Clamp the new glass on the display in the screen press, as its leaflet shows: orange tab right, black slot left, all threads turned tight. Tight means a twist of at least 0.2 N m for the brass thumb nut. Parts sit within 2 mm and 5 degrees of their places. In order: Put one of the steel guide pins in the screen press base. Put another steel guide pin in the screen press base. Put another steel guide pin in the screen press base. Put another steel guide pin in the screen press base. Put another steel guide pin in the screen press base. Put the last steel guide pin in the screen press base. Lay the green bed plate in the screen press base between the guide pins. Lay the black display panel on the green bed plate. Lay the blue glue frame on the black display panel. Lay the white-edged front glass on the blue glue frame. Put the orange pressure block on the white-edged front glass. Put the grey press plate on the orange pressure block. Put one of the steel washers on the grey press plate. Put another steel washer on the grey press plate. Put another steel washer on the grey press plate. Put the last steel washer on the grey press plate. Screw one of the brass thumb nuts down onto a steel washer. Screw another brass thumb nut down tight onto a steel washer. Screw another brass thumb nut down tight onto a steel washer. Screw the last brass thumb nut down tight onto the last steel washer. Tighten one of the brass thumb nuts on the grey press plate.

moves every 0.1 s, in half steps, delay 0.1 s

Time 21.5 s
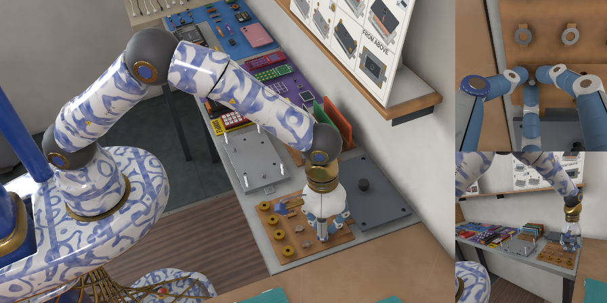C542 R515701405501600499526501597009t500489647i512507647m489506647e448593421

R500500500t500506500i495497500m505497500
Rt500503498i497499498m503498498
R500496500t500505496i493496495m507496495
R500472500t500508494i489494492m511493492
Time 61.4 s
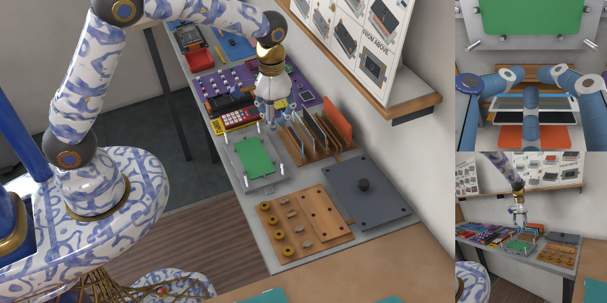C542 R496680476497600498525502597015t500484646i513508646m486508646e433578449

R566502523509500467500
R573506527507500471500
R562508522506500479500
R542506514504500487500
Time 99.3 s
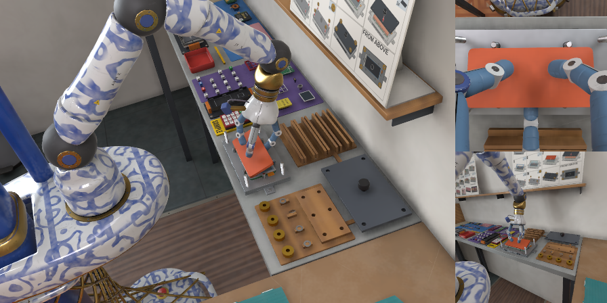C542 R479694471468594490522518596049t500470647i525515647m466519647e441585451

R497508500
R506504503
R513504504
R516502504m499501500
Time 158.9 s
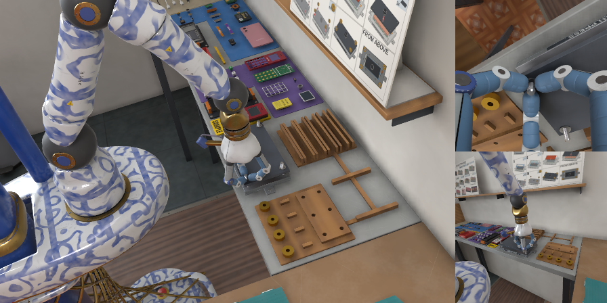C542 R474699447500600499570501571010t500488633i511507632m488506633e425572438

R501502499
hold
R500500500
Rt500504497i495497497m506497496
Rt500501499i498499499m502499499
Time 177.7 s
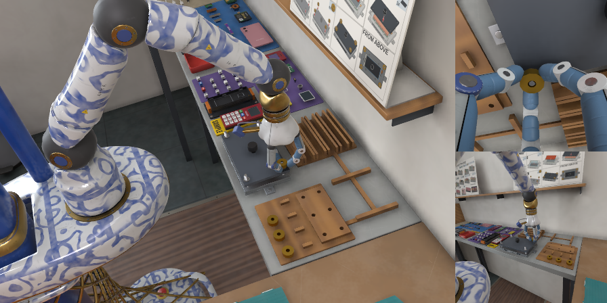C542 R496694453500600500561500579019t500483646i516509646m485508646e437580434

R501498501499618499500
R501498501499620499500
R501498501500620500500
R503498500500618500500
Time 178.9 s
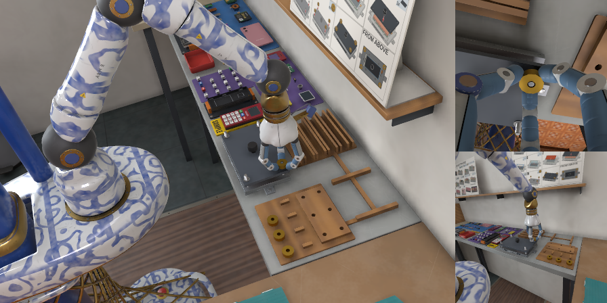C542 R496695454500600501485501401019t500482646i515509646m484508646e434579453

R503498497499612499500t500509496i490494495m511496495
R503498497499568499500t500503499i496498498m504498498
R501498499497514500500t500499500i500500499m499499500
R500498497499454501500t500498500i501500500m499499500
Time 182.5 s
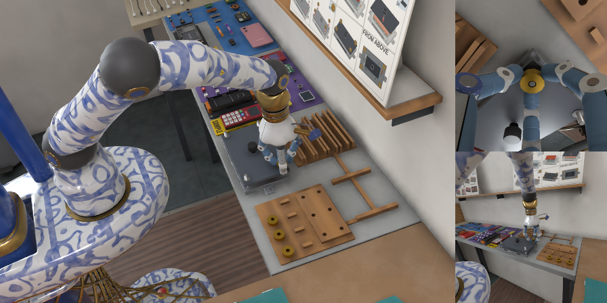C542 R497694453502600501414502450022t500482647i518511647m484510647e441589410

R500500500500508500500t500507496i488492494m511493494
R500500500500550500500m510494495
R500498500500594500500i489495495
R500498500499614499500i488495494m510493494
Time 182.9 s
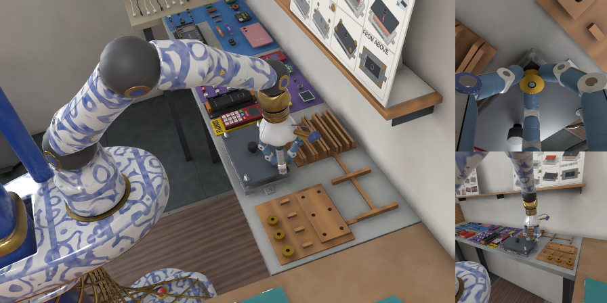C542 R497694453501600501407501463020t500483646i516508646m485510646e441589411

R500498500499618499500t500508496i486495493m512492493
R500498500499620499500t500509496i485494493m513491493
R500498500500620500500t500510495i484494492m513491492
R500498500500620500500
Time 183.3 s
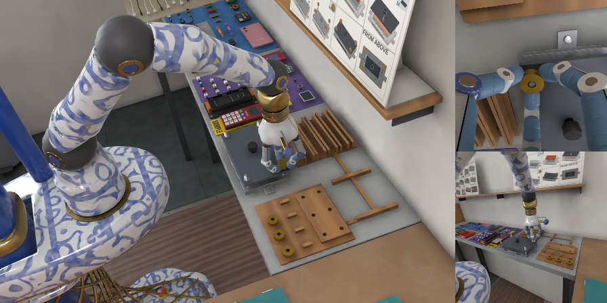C542 R497694453502600500411502546019t500483646i516508646m485509646e439584420

R500498500500620500500
R500498500500620500500
R500498500500618500500
R500498500500618500500
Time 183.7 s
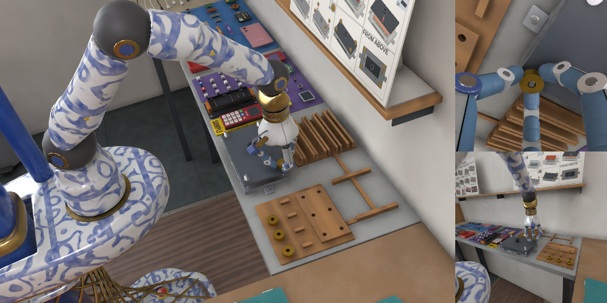C542 R497695453501600500479501598019t500483646i516508646m485509646e438581428

R500498500500618500500
R501498501499618501500
R501498501499618501500
R501498499499620499500e498496526
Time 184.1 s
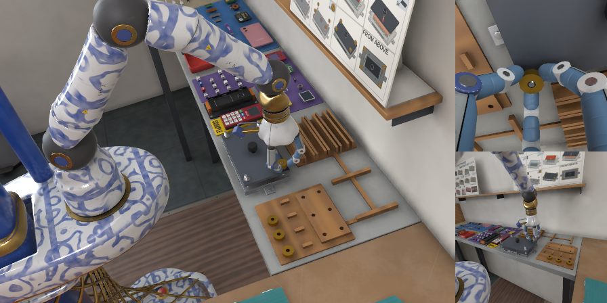C542 R496695453500600500561500579019t500482646i516508646m485509646e437580435

R501498499499618499500i484496493m513492493
R501498499500620500500
R501498499500618500500
R501498499500620500500
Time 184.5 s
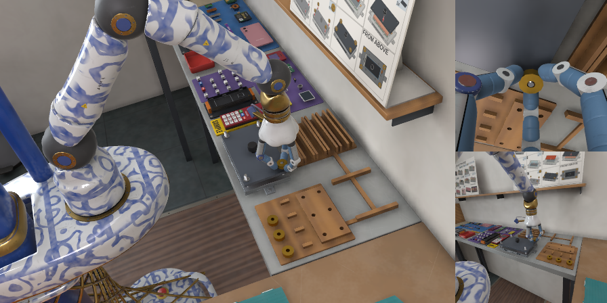C542 R496695453499600500600501504019t500482646i516508646m485509646e436579441

R501498499499620501500
R501498499497618500500
R501498499497620500500
R501498499499620499500
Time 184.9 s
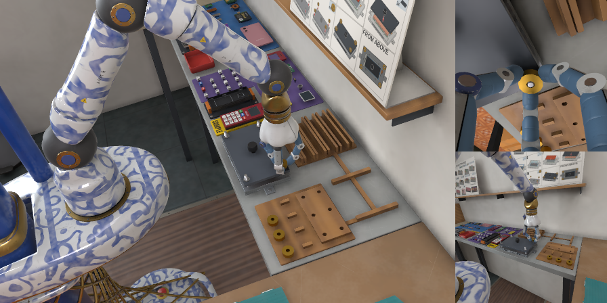C542 R497695454499600501566501425019t500482646i515508646m484508646e436579447

R501498499499620499500
R501498499499618499500i486496493m515493492
R501498499499620499500
R499498499499618499500
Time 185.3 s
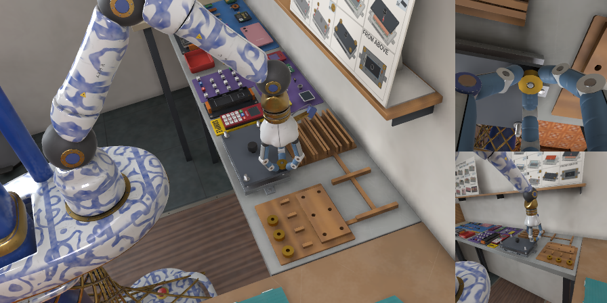C542 R497695454500600501485501401019t500482646i514509646m483508646e435580454

R499498499499610499500t500507497i490496495m512495494e494504527
R500498500499568499500t500502499i496498498m504498498
R501498499500516500500t500499500i501500500m499500500
R500498500500454500500t500498500m499500500
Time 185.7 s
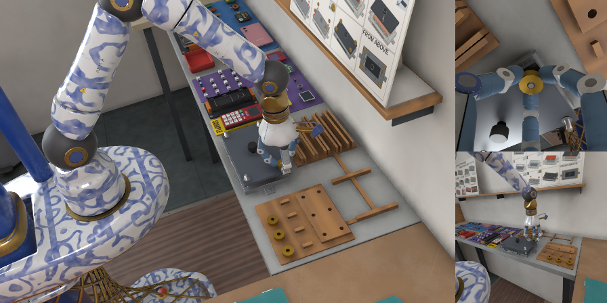C542 R497695453501600501423501436020t500482646i515509646m483509646e433581460

R500498500499406501500t500498500i501501500m499500500
R499500499500384503500t500498500i502501500m499501500
R500500500501380501500t500498500i502501500m498502500
R500500500501380501500
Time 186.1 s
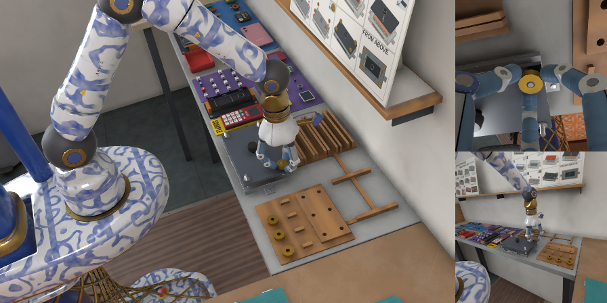C542 R497695453500600500468500405025t500480646i516510646m480509647e434580455

R500500500501382501500t500498500i503501500m499501500
R500500500501382501500m500501500
R500500500503380500500t500498501
R499498499503380500500m500501500
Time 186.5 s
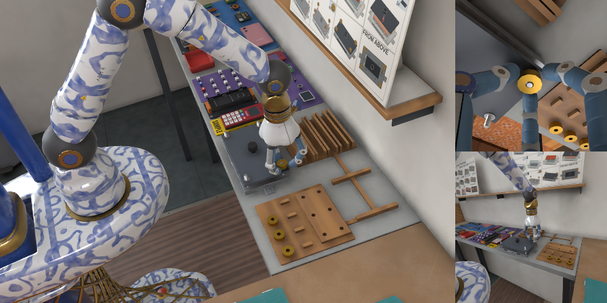C542 R497695453500600501561501421030t500477646i519511646m479511647e436579447

R499500499501382501500
R499500501501382501500i501500500
R499500501500382500500
R500500500500380500500
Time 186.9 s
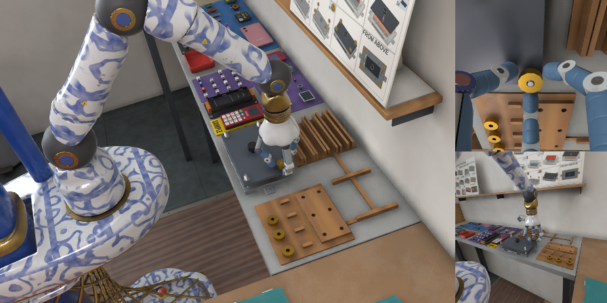C542 R497695453499600500599501485031t500476647i520512646m479512647e436579442

R500500500500380500500
R500500500501382501500
R500500500501382501500e504504460
R500500500500382500500
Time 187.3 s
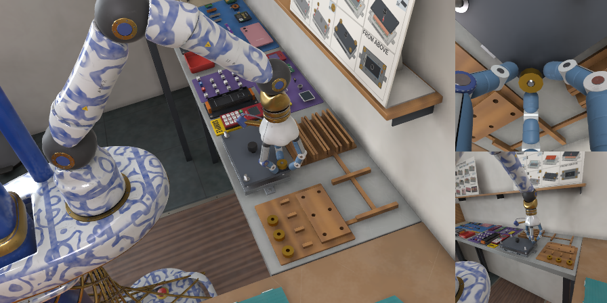C542 R497695453500600499574501567032t500476647i521512646m479512647e437580436

R500500500500384500500
R499500501500384500500
R500500500500382500500
R499498499500380500500
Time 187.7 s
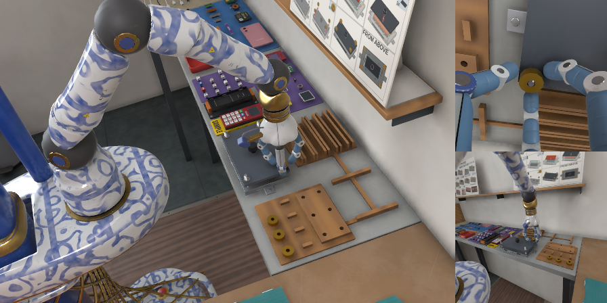C542 R497695453501600499497501600032t500476647i521512646m479512647e438581429

R500498500501382501500
R500500500501382501500
R500500500500382500500
R500500500500380500500
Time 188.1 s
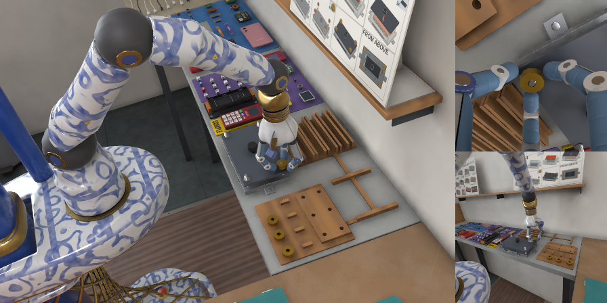C542 R497694453501600500421501562032t500476647i521512646m479512647e439583421

R500500500500382500500t500503500i498499500m503499500
R500500500501382501500t500505500i496498500m505497500
R500500500501390501500t500505500e508526456
R501500501500430500500t500505500i496498500m505497500
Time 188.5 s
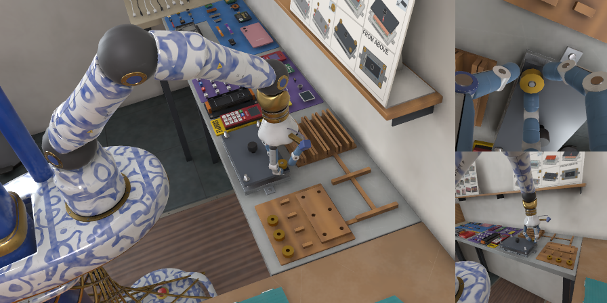C542 R497695453501600500402501479027t500479647i519511646m481511647e440587413

Rt500501499i499499499m502499499
R499500501500496500500t500504498i494496497m508496496
R500500500t500508496i488493494m513493493
Rt500507497i489494495m510494495
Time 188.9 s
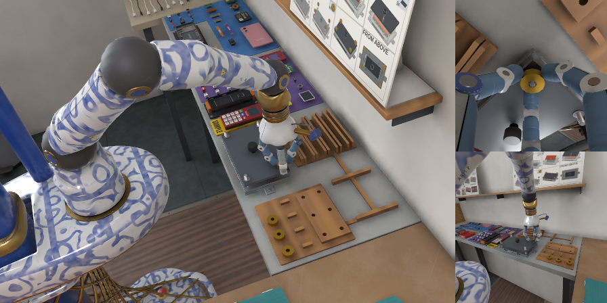C542 R497695453501600500414501450022t500482646i518510646m484509647e441589410

R500498500501508499500
R500498500501548499500
R500500500500590500500
R500498500500612500500t500507497i489494495m511494495
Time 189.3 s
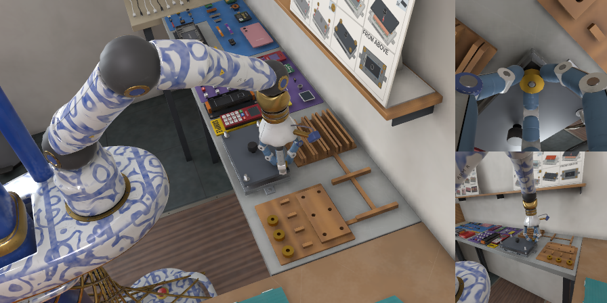C542 R497695453502600501407502462020t500483646i517509646m484509646e441588411

R500498500500616500500t500508496i488494494m512493494
R500500500500616500500t500509496i486493493m513492493
R500498500499616499500t500510495i485493492
R500498500499616499500
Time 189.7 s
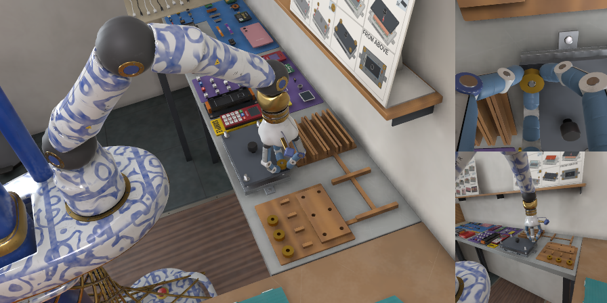C542 R497695453502600500410501543020t500483646i517509646m485509646e439584419

R500500500500614500500
R500498500500616500500
R500498500500614500500
R500498500500614500500
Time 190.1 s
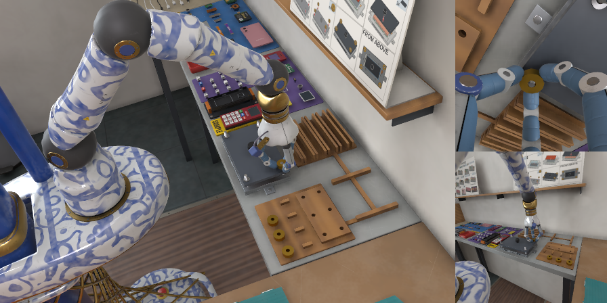C542 R497695453502600499473501596020t500483646i517509646m485509646e438581427

R500498500500616500500
R500500500500614500500
R500498500500614500500e498498523
R500498500500614500500
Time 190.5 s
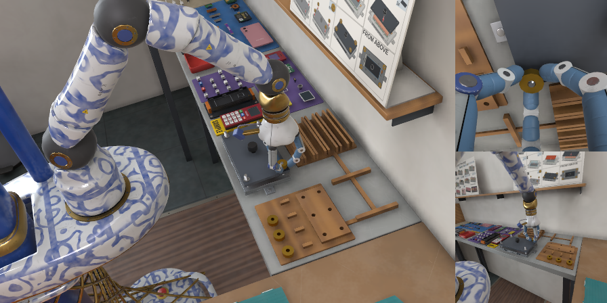C542 R496695453501600499554500584020t500483646i517509646m485509646e437580434

R501498499500616500500
R503498500500616500500
R501498501500614500500
R500498500500614500500
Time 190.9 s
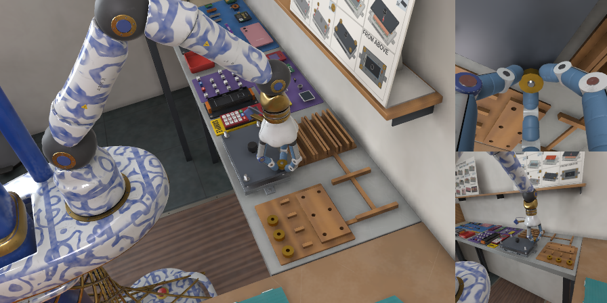C542 R496695453500600500599500515020t500482646i517509646m485508646e437579440

R501498499499616501500
R501498499499616501500
R503498500499616499500
R503498500499616499500i486495493m513492493
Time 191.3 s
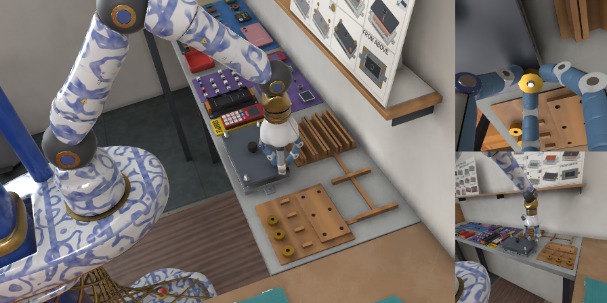C542 R496695453499600501577502436020t500482646i516509645m484508646e436579446

R501498499499614499500
R501498499499614499500
R501498499499616499500
R501498499499616499500
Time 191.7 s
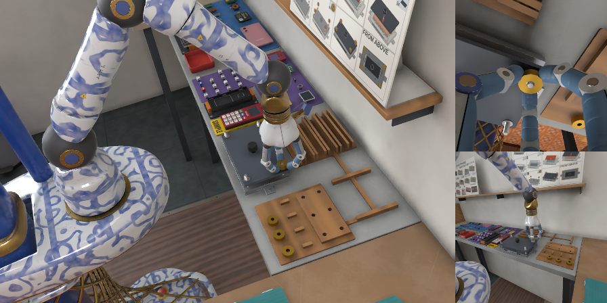C542 R496695453500600501504501400020t500482646i515509645m483507646e435580453

R501498499499606499500i488493494m515493492
R501496499499568499500
hold
R501498499
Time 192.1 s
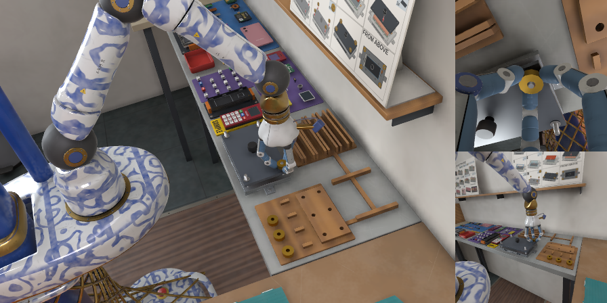C542 R496695454501600501437501423020t500483646i515510646m483508647e434581459

R501498499500500500500
hold
Rt500507497i491494495m511494494
Rt500502499i497498498m504498498
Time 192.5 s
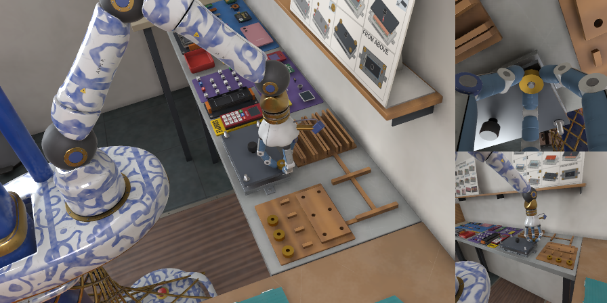C542 R497695454501600501435501424021t500483646i516510646m483509647e434581459

Rt500499500i501500500m499500500
Rt500499500i501501500m499500500
Rt500498500i502501500m499501500
Rt500498500m499501500
Rt500496500i503502500m498502499
hold
Rm498502500
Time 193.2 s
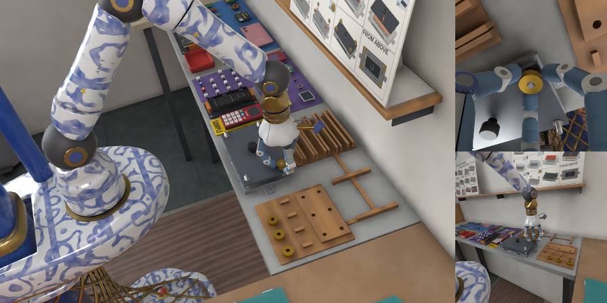C542 R497695453501600501435501424027t500479646i518511646m480510647e434581459

Rt500498500i502501500
R499496499500498500500
R498476496500486500500t500498501i501500501e488488486
R498456493500468500500t500499501e481478477
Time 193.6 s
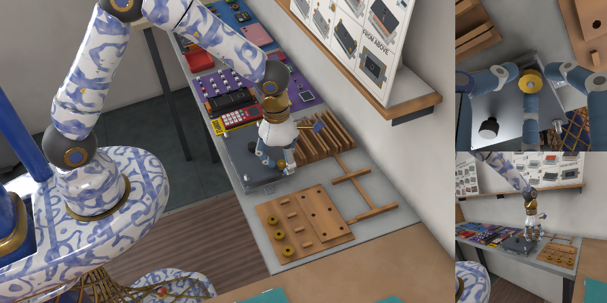C542 R497694453501600501437501423033t500476646i521513646m478512647e434580459

R497460486500438500500e482480470
R494478480500412500500
R492490476500398503500m501500500
R493496475500396503500
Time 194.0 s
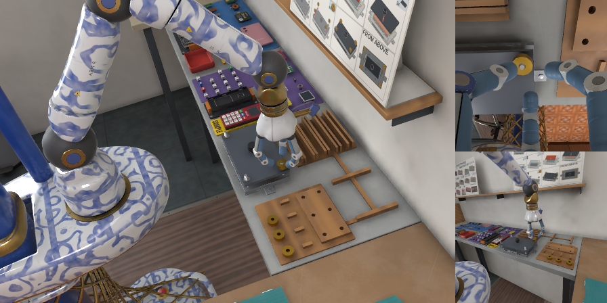C542 R496687450501600501482501402033t500475647i521512647m478512647e430577453

R493500475501396501500
R493500475501396501500
R493498475501394501500
R492500476501396501500
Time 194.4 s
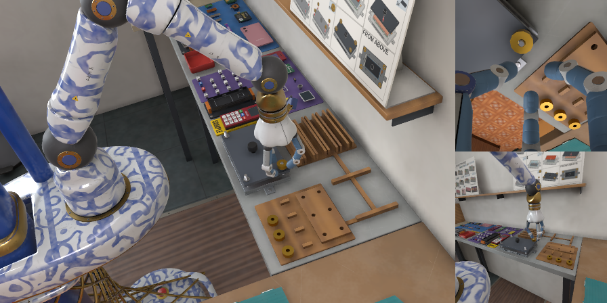C542 R494687444499600501556501417033t500475647i521512647m479512647e430575446

R492500476503398500500
R492500476501396499500
R493500475500396500500
R495500476500396500500
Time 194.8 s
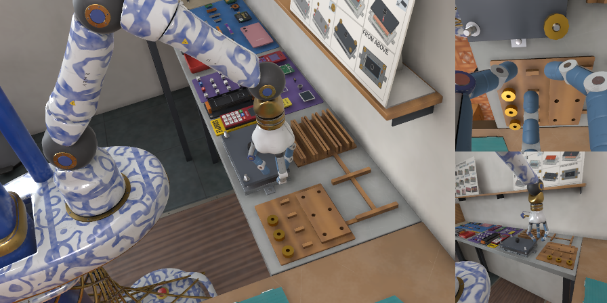C542 R493687439500600501598500479033t500475647i521512647m479512647e429574439

R495500476500396500500
R492498476500396500500
R492498476500396500500
R493500475500396500500
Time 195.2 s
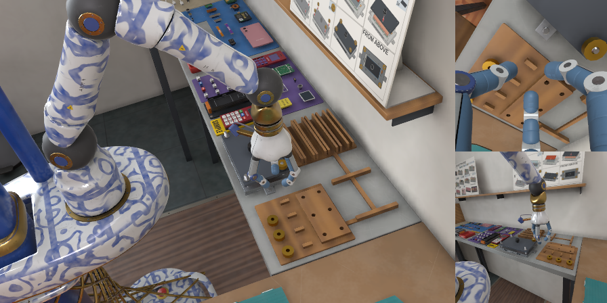C542 R491687434500600500584500554033t500475647i521512647m479512647e428574433

R493500475500396500500
R492500476500396500500
R492500476500398500500
R493500475499396501500
